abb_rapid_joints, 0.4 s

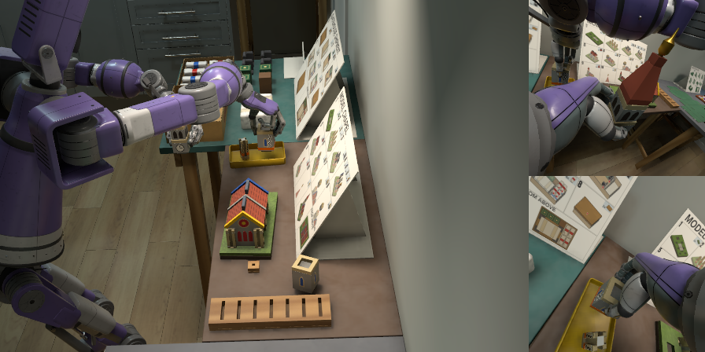R joints 110 7 -103 54 -122 81 -82, 665 -85 95, -2 -1 -100, 71 -70 -1, 43, tips 15 13 125, 24 72 125, 6 72 125, -9 33 67. L joints 85 46 -78 103 122 -42 4, 411 -15 141, -57 -59 -57, -71 70 0, 38, tips 14 -18 124, 24 -71 125, 6 -72 125, -9 -34 67. Torso joints 454. Base. Camera -423 -1512 1166, 49 66 -57, 77 -63 -7
T_ROB_R: MoveAbsJ [109.8,7.5,-103.3,54.3,-122.0,81.0,-81.8], vmax, fine, tool0;
T_ROB_R: g_MoveTo 43.2;
T_ROB_R: Set_thumb [15.0,13.4,124.7];
T_ROB_R: Set_index [23.7,71.6,125.3];
T_ROB_R: Set_middle [6.4,71.6,125.2];
T_ROB_R: Set_ring [-9.5,33.0,67.4];
T_ROB_L: MoveAbsJ [84.8,46.2,-78.0,102.6,122.3,-41.5,3.6], vmax, fine, tool0;
T_ROB_L: g_MoveTo 38.2;
T_ROB_L: Set_thumb [13.6,-18.0,124.4];
T_ROB_L: Set_index [23.9,-70.9,125.4];
T_ROB_L: Set_middle [5.9,-71.7,124.6];
T_ROB_L: Set_ring [-9.4,-33.6,66.5];
Set_torso [454.3];
Set_base [0.0,0.0,0.0];

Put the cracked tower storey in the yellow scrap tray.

T_ROB_R: MoveAbsJ [107.4,6.3,-104.3,51.7,-123.0,79.0,-81.6], vmax, fine, tool0;
T_ROB_R: g_MoveTo 28.3;
T_ROB_R: Set_thumb [15.7,28.1,122.9];
T_ROB_R: Set_index [22.9,64.1,123.8];
T_ROB_R: Set_middle [6.1,63.8,123.1];
T_ROB_R: Set_ring [-9.5,33.5,66.6];
T_ROB_L: MoveAbsJ [84.8,46.2,-78.0,102.7,122.3,-41.5,3.6], vmax, fine, tool0;
T_ROB_L: g_MoveTo 23.8;
T_ROB_L: Set_thumb [17.2,-46.1,117.4];
T_ROB_L: Set_index [21.7,-56.9,122.0];
T_ROB_L: Set_middle [6.1,-59.8,120.8];
T_ROB_L: Set_ring [-9.4,-33.6,66.6];
Set_base [-0.2,0.0,0.0];
